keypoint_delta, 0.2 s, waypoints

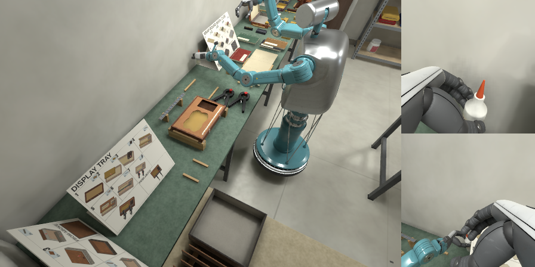R 278 623 1538, -31 64 -70, -94 -10 32, 39, tips 15 19 125, 24 73 126, 6 74 125. L -12 899 1499, -14 60 79, 99 4 15, 29, tips 16 -23 124, 24 -68 125, 7 -68 125. Base. Camera 1011, 0 76 65, 100 -1 0

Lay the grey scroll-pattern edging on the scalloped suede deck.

R500500500504500498496499501t500499500i500500500m500500500 L500508503483503495513507496t502478494i498511497m499511496 B500500500
